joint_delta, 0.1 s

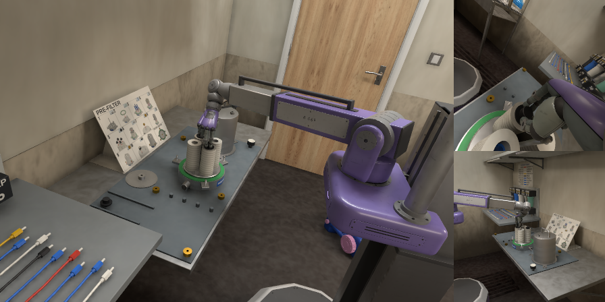R joints 33 82 193 32 -104 -120, 584 -254 917, -3 4 -100, 0 100 4, 19, tips 14 31 121, 23 65 123, 5 66 122, -8 28 64, -17 31 56. Torso joints 706. Base. Camera 341 907 1555, 12 -86 -49, -97 -22 14

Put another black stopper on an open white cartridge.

R500500500500500500493t500502500i500499500m500499500r500500499l500500501 B500500500
